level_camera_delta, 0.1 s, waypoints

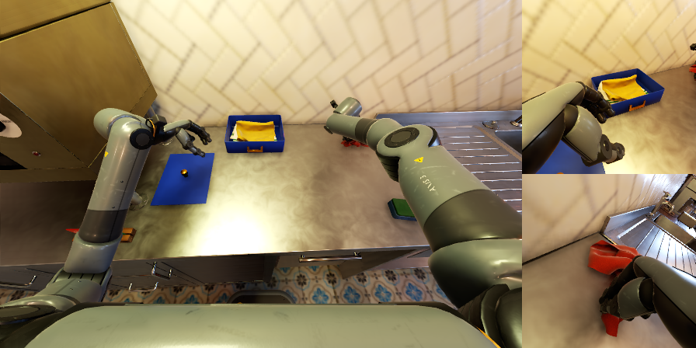R 405 540 649, -4 99 15, 96 0 26, 0, tips 17 42 124, 24 50 125, 6 48 124, -13 41 58. L -187 388 423, 57 82 -2, -4 0 -100, 45, tips 17 -16 124, 26 -77 125, 6 -77 125, -13 -40 67. Base. Head 0 52. Camera 1465, 0 78 62, 100 0 0

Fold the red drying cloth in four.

R501454500500499500500t505533484i499482492m500487492r500501499 L501500500500500500499t500500500i500500500r500499500 B500500500 E501500
